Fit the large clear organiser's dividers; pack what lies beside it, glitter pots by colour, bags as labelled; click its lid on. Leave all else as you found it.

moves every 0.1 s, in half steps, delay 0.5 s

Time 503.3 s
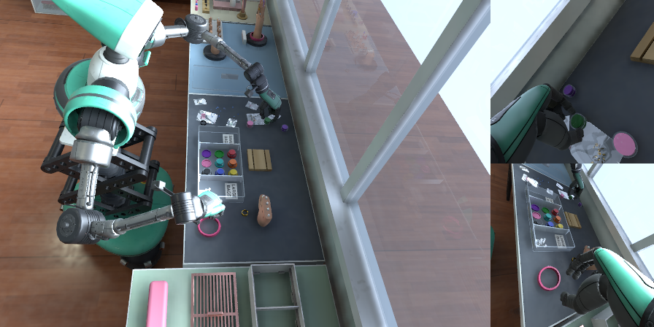C552 R500730373500600501558499582031t516524624i523569625m506570625r490540566l479539560e420728357 L562762517501600501406501534015t515475625i515432626m506457574r490460566l478461560e475709581

L429466426m500500497r500500497
L426470421m500500497r500500497l500500498
L424474419t501489498m500500497r500500497l500500498
L424478419e522492476
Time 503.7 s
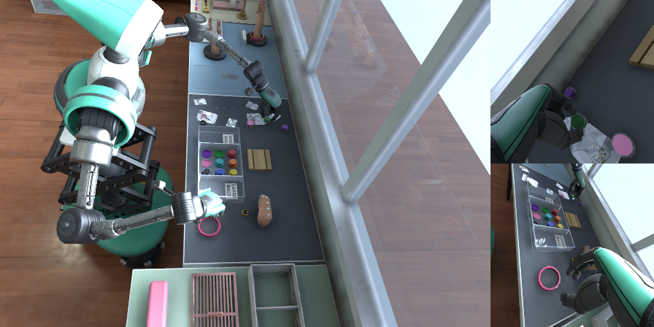C552 R500730373500600501558499582031t516524624i523569625m506570625r490540566l479539560e420727357 L560758514501600501406501534014t515474624i516434625m506456572r490460564l479461558e475706582

L424482419m500500497r500499497l500499498e525492469
L422486419500502502500e528496461
L422492419i502511497m500500497l500499498e532502453
L422502419e533506445
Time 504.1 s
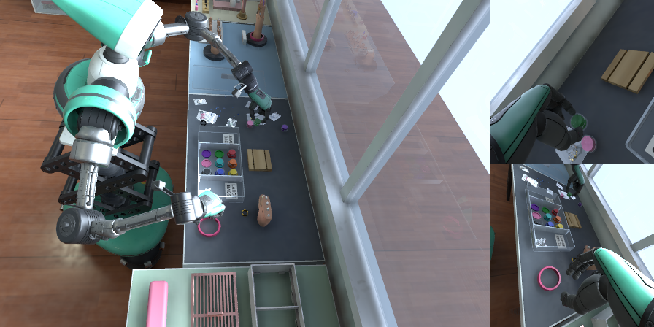C552 R500730373500600501558499582031t516524624i523569625m506570625r490540566l479539560e420728357 L547752501502600501406501535013t515473624i515434625m506456569r490460561l479461556e477705580

L426516423m500499498r499499499l500499498
L433532430
L453544454
L480542480500502500500m500499499r500499499
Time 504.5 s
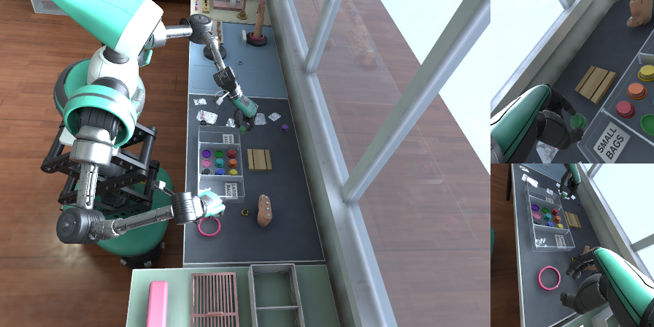C552 R500730373500600501558499582031t516524624i523569625m506570625r490540566l479539560e420727357 L531748483502600501406501535013t515473624i515434625m507456566r490460558l479460553e482704574

L496526496
hold
hold
L500500500
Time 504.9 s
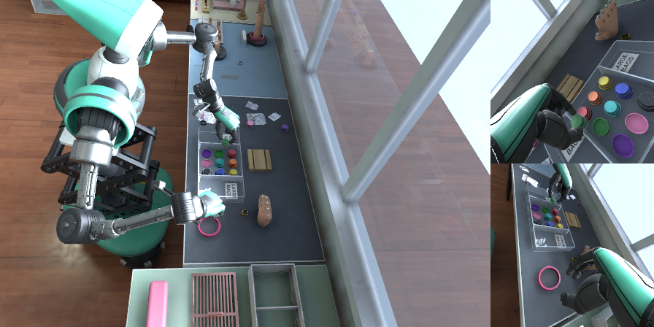C552 R500730373500600501558499582031t516524624i523569625m506570625r490540566l479539560e420727357 L515751467501600501407501536014t515473624i515434625m507456563r490459557l478459551e488707561

hold
L498504502
L496508502
L496512502
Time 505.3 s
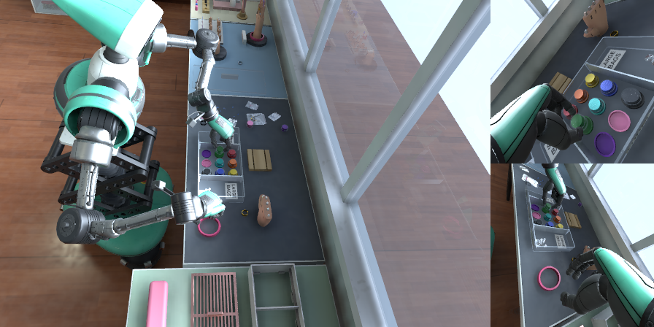C552 R500730373500600501558499582031t516524624i523569625m506570625r490540566l479539560e420728357 L513757465501600501407501536014t515473624i515434625m507455562r490458556l478459551e488710559

L498514502
L500512500
L500512500
L500510500
